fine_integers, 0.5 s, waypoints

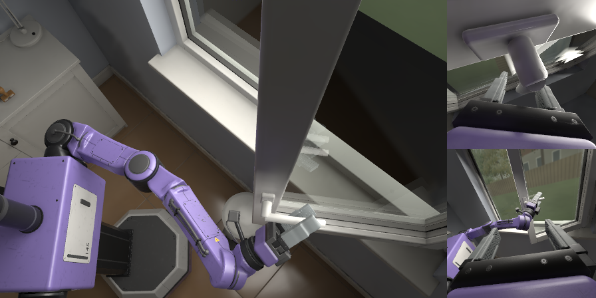R 478 -361 1465, 34 94 -7, 94 -35 -6, 94. L 715 -38 1423, 83 45 33, -8 -49 87, 58. Camera 586 -151 2116, -6 36 -93, 100 -2 -7
47756,-36082,146548,-15419,-10088,-13753,9400,71489,-3820,142314,10530,11513,20764,5800

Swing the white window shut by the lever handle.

47713,-36047,146573,-15417,-10091,-13752,9400,71665,-3773,142380,10579,11383,20683,5800
